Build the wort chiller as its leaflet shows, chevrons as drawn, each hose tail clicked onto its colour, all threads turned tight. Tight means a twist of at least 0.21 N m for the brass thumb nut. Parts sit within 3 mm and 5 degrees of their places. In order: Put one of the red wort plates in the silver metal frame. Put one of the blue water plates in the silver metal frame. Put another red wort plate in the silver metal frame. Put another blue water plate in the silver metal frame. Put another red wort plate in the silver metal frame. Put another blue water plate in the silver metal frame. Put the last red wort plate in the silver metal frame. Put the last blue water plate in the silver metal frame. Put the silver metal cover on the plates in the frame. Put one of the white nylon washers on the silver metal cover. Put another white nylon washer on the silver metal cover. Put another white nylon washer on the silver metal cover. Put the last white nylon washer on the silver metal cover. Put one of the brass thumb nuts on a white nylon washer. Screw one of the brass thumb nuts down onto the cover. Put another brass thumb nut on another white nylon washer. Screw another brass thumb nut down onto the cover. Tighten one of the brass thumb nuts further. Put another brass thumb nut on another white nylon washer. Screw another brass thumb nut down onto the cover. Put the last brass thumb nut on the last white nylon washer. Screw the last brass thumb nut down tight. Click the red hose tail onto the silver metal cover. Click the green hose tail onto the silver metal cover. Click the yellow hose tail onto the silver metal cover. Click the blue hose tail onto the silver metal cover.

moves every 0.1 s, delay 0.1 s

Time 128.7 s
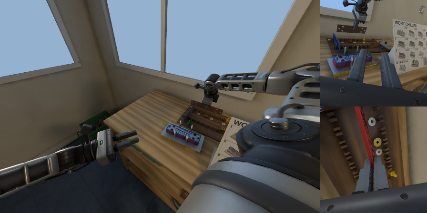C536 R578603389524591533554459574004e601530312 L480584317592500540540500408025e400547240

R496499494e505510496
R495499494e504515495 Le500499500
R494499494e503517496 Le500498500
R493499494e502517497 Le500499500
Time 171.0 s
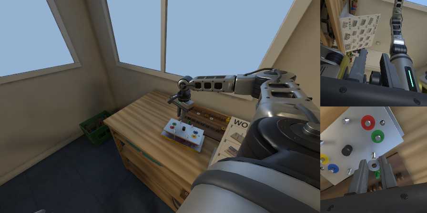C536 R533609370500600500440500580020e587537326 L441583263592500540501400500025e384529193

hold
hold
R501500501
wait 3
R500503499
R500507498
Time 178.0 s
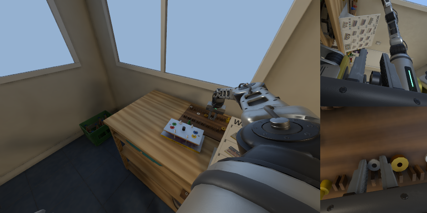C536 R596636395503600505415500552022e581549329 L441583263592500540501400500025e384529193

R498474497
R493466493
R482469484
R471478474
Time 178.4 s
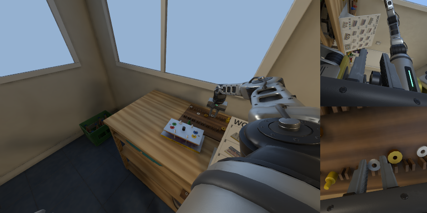C536 R595626394503600506415500552022e588541325 L441583263592500540501400500025e384529193

R464484467
R461487464
R460488463
R460488463e513497484
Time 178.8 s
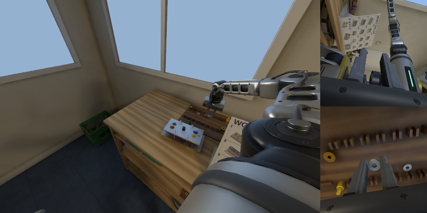C536 R581618381504600506415500552022e599535315 L441583263592500540501400500025e384529193

R460489462e510500488
R460489463
R460491464
R462494465
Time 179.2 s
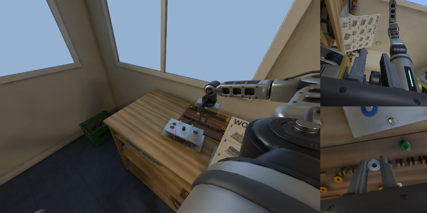C536 R564612366503600506415500552022e604533309 L441583263592500540501400500025e384529193

R463495466
R464496467
R467497470
R472498474
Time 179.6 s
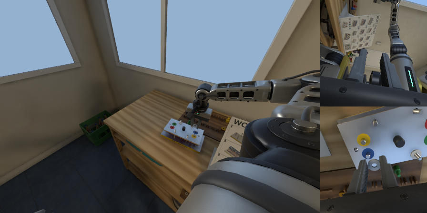C536 R548610351503600506415500552022e603533310 L441583263592500540501400500025e384529193

R480499481
R487499488
R493499494
R498500498
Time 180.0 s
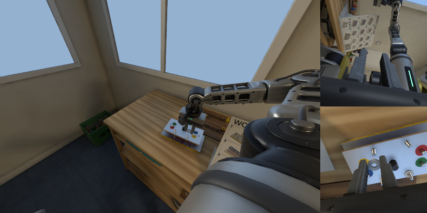C536 R539609343503600506415500552022e601534313 L441583263592500540501400500025e384529193

hold
hold
R501502500
R501505500
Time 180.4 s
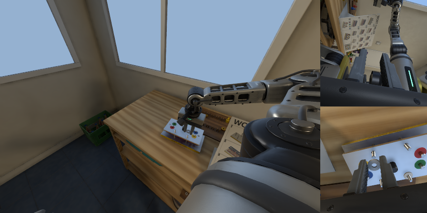C536 R538609342503600505415500552022e600534313 L441583263592500540501400500025e384529193

R500511500
R499515500
R500514500
R500511500
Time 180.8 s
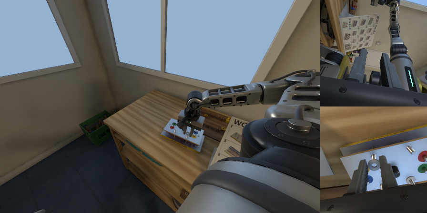C536 R538614342503600505415500552022e600534314 L441583263592500540501400500025e384529193

R500510500
R500510500
R500511500
R500510500
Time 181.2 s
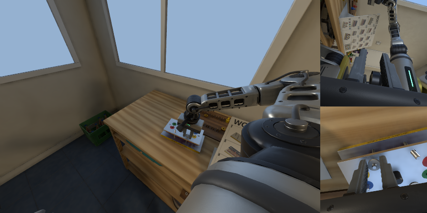C536 R538619342503600505415500552022e599535315 L441583263592500540501400500025e384529193

R500507500
R500504500
hold
hold
R500501500500500500510
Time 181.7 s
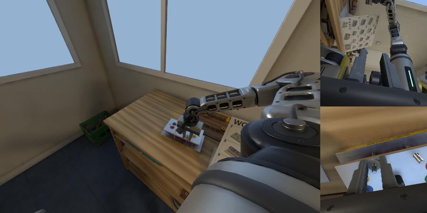C536 R538621342503600505415500552022e598536317 L441583263592500540501400500025e384529193

hold
hold
hold
R501497500
R501490500
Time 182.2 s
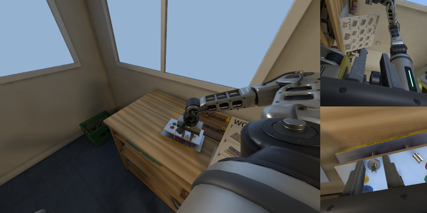C536 R538621342503600505415500552032e598536317 L441583263592500540501400500025e384529193

R500480500
R499471500
R499471500
R500479500
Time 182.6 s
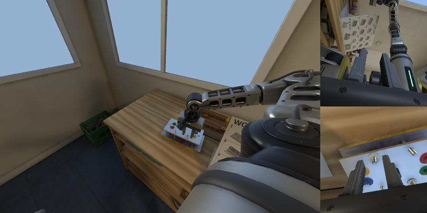C536 R538613342503600506415500552032e600534314 L441583263592500540501400500025e384529193

R500489499
R501496500
R500499500
hold
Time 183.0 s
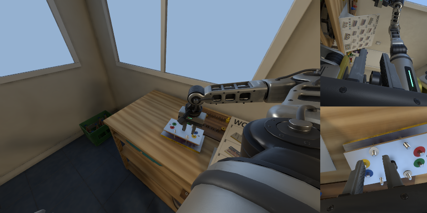C536 R538607342503600505415500552032e601533312 L441583263592500540501400500025e384529193

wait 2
B500500501
B502500510
B506500526
B511500544
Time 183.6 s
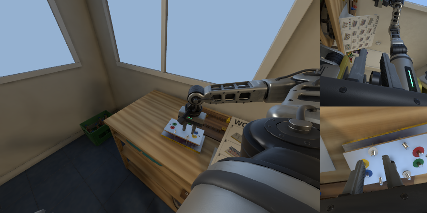C536 R538607342503600505415500552032e601533313 L441583263592501540501400500025e384529193

R498500501 L499501500 B514501557
L499501499 B515501563
R499500500500499499500 B515501564
B513501558
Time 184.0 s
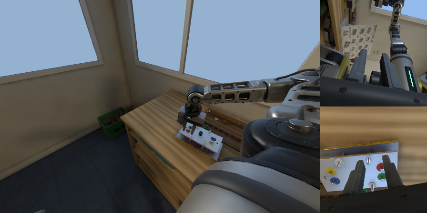C536 R538607342503600505415500552032e601533313 L441583262592500540501400500025e384529193

R500500500500500500500 B510501546
B507500530
R502500499 L501499500 B503500511
R503500500 L501499501 B503500490
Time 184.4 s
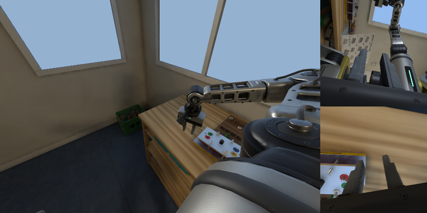C536 R538607342504600505414501552032e601534313 L441584262592500540501400500025e384529193

B505500471
L501500501 B510499455
Re501502499 L500501502 B513499443
R501501500 B515499436
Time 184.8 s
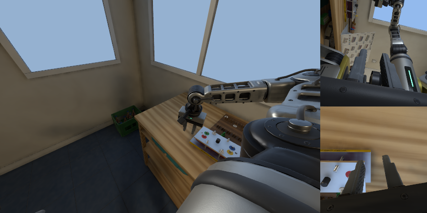C536 R538607342504600505414500552032e601533313 L441583263592500540501400500025e384529193

B515499435
B513499440
B511500450
B507500466
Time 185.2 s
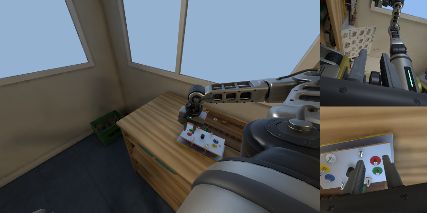C536 R539607342503600505414500552032e601533312 L441583263592500540501400500025e384529193

R499499500 B503500484
R498499500 L500500499
hold
hold
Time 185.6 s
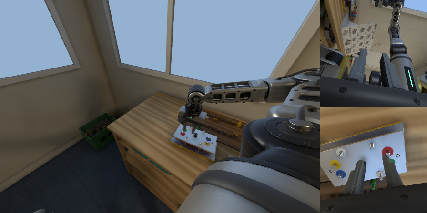C536 R538607342503600505414500552032e601533312 L441583263592500540501400500025e384529193

hold
hold
R505501505
R512503513
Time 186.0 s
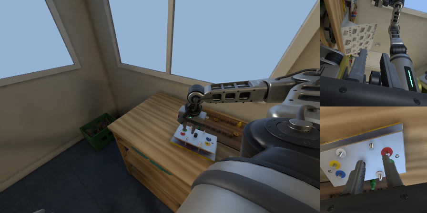C536 R538607342503600505414500552032e601533313 L441583263592500540501400500025e384529193

R522505524500501500500
R530507532
R535508538500501500500
R537508540500501500500
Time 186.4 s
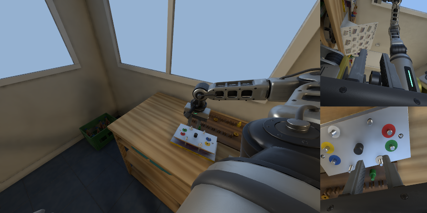C536 R549609353504600505415500553032e602532311 L441583263592500540501400500025e384529193

R538510540500502500500
R538512540
R537513540501501500500
R536514540501501500500
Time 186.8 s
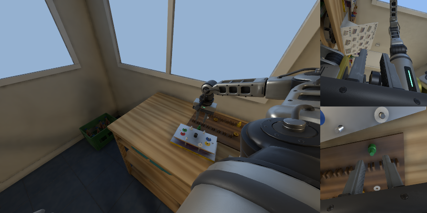C536 R565614371503600505416500554032e601533312 L441583263592500540501400500025e384529193

R537514540
R536514539500501500500
R533513535
R527511530501501500500
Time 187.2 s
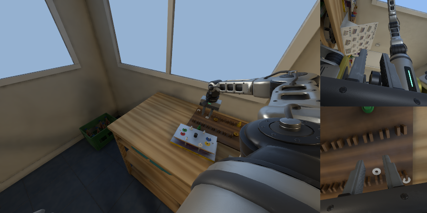C536 R581620387503600504417500556032e596536319 L441583263592501540501400500025e384529193

R519508522501501499500
R511505513
R505502506
hold
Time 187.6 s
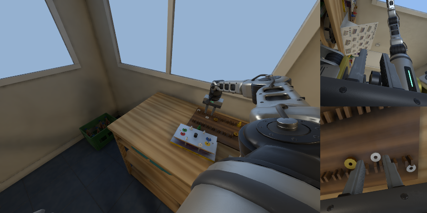C536 R588623395503600505417500556032e588541325 L441583263592500540501400500025e384529193

hold
hold
R500505502500501500500
R501511504
R501519505
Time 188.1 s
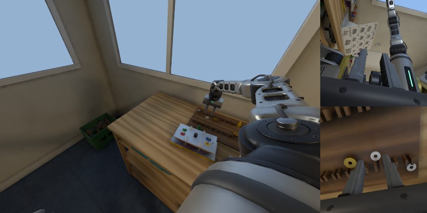C536 R588623396504600505418500557032e587542326 L441583263592500540501400500025e384529193

R502523505
R501521503e485511509
R501516501
R500509501
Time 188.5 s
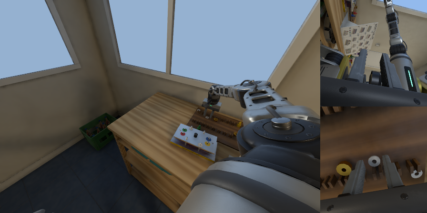C536 R589632397503600505418500557032e581547329 L441583263592501540501400500025e384529193

R501506500
hold
hold
hold
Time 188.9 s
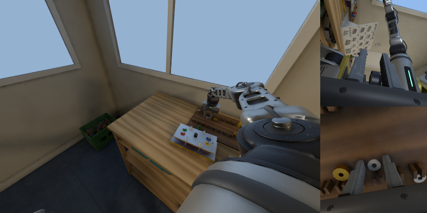C536 R589635398504600505418500557032e579549330 L441583263592500540501400500025e384529193

R500501500
R500502500500500500468
hold
hold
hold
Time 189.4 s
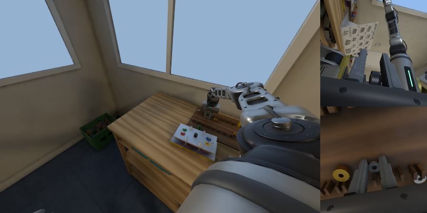C536 R589635398504600505418500557020e579549330 L441583263592500540501400500025e384529193

R500500501
R500494501
R500486500
R498473496
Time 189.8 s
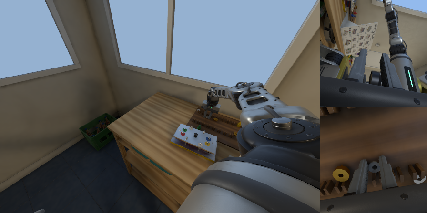C536 R589634398504600505418500557020e579548330 L441583263592500540501400500025e384529193

R495464490
R489469478
R483479466
R478486459
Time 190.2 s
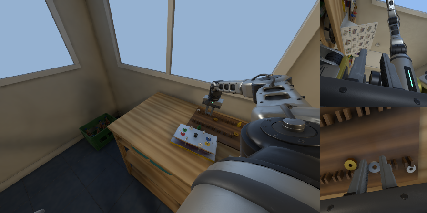C536 R587622393504600505418500557020e590539324 L441583263592500540501400500025e384529193

R476487456
R476488455
R476488455
R476489455
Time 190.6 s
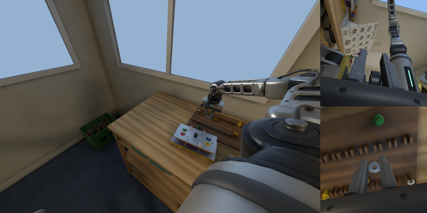C536 R577616375504600506418500557020e602533311 L441583263592500540501400500025e384529193

R476489456e514494477
R478490459
R481491464
R486493472
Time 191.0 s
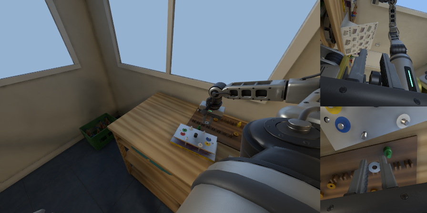C536 R567611357504600506418499557020e608530302 L441583263592500540501400500025e384529193

R491495483
R496498492
hold
R499501499
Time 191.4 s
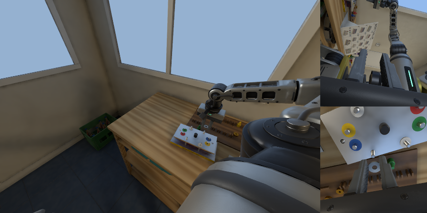C536 R563608349504600505418500557020e609528299 L441583263592500540501400500025e384529193

hold
hold
R500502500
R500505499500499500500
R500510498
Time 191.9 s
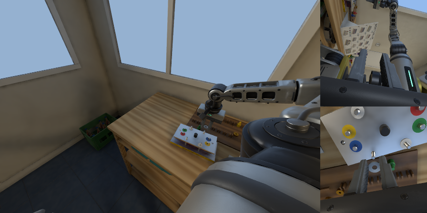C536 R562609348504600505418500557020e609528299 L441583263592500540501400500025e384529193

R499514498
R499514498
R500512499
R500510500
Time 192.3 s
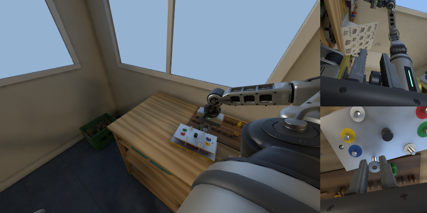C536 R562614347504600505417500556020e608528300 L441583263592500540501400500025e384529193

R500510500
R500511499
R500511499
R499508500
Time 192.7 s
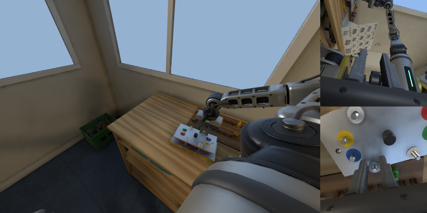C536 R562618347504600505417500556020e607529302 L441583263592500540501400500025e384529193

R499505500
hold
hold
R500501499500500500512
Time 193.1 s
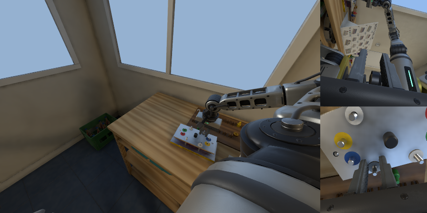C536 R562621348504600505417500556020e607529304 L441583263592500540501400500025e384529193

hold
hold
R500496501
R500488501500500500507
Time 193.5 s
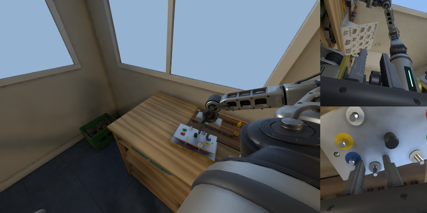C536 R562621347504600505417500556032e607529303 L441583263592500540501400500025e384529193

R502479511501500499500
R506475525503500498500
R510484541506499497500
R513497552508498495500
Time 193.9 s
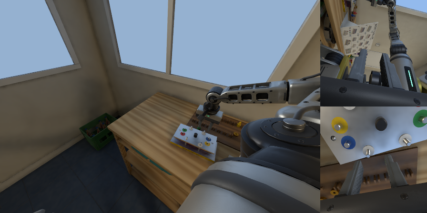C536 R564612355505599509417500556039e607529302 L441583263592500540501400500025e384529193

R514507557508498494500
R513511559509499494500
R513513559509499494500
R514513558509498494500
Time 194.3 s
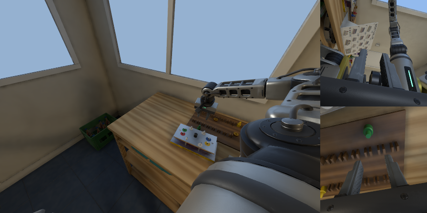C536 R570615379513597520416500554039e601532312 L441583263592501540501400500025e384529193

R514513558510498494500
R514512558510498494500
R512511553509498495500
R511510547508499495500
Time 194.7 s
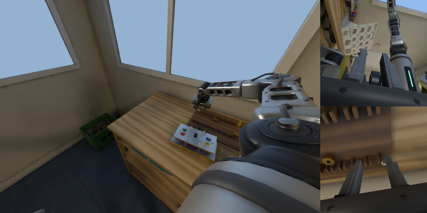C536 R575620403520592533415500552039e591539323 L441583263592501540501400500025e384529193

R508508535506499496500e475511516
R505505523505499498500
R503501512
hold
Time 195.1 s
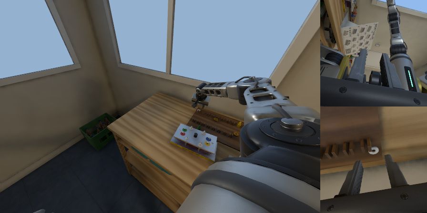C536 R579623416524589540414500551039e581544330 L441583263592500540501400500025e384529193

hold
hold
hold
R502504503500500499494
R504509506
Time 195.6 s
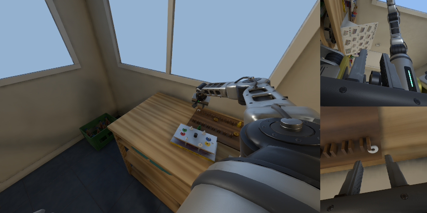C536 R579623417524588540414500551039e580545330 L441583263592500540501400500025e384529193

R504516508
R505519510
R505519509
R504515507
